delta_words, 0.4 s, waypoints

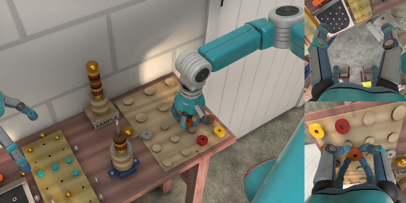R 88 766 608, -1 100 0, -92 -1 40, 26, tips 0 -20 122, 19 0 122, 0 20 122, -20 0 122. L -262 445 313, 0 100 0, 61 0 79, 126, tips 0 73 123, 73 0 123, 0 -73 123, -73 0 123. Camera 819, -1 74 67, 100 2 0

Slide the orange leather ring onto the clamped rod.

R left 94 up 113 near 59 tipaway 0 close 15t500511495i482500490m500482491r518500491 L right 0
